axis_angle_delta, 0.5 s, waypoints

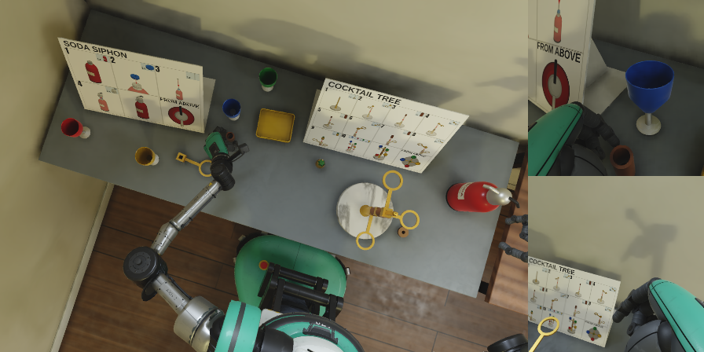R 459 -303 502, 0 49 -87, 100 1 0, 24, tips 15 19 124, 15 74 125, 6 44 74, -10 40 66, -21 39 59. L 539 406 40, 39 -23 -89, -50 -87 1, 24, tips 15 -19 124, 15 -74 125, 7 -44 75, -10 -40 66, -22 -39 59. Base. Camera 368 242 1414, 6 1 -100, 29 -96 1

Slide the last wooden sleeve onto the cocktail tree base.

right position: 0.0 0.0 0.0; gripper: 2.4; thumb: 0.0 0.0 0.0; index: 0.0 0.0 0.0; middle: 0.0 0.0 0.0; ring: 0.0 0.0 0.0; little: 0.0 0.0 0.0
left position: 0.0 0.0 -0.2; rotation: 0.55 -0.80 0.25 0.2; gripper: 1.8; thumb: 0.0 -0.3 0.0; index: 0.0 0.4 0.0; middle: -0.1 0.0 0.0; ring: 0.0 0.0 0.1; little: 0.0 0.0 0.0
base: 0.0 0.0 0.0
